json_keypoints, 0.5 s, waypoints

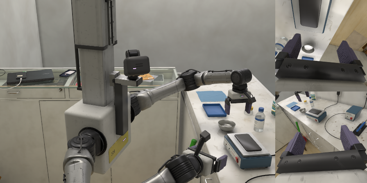R 523 -209 258, 34 92 -17, 94 -34 0, 90. L 558 362 185, 0 0 -100, -88 -48 0, 92. Base. Camera 655 -1190 866, -34 86 -36, 93 37 -1
{"right": {"points": [482.0, -320.4, 278.6, 471.3, -190.6, 257.6, 574.2, -228.3, 258.0]}, "left": {"points": [557.5, 361.6, 304.9, 508.8, 335.0, 184.7, 607.1, 388.3, 185.1]}, "base": [0.0, 0.0, 0.000]}

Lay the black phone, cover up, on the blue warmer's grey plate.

{"right": {"points": [482.0, -320.4, 278.8, 471.4, -190.7, 257.7, 574.3, -228.4, 258.1]}, "left": {"points": [554.0, 361.7, 310.4, 504.9, 335.0, 190.4, 603.1, 388.3, 190.4]}}
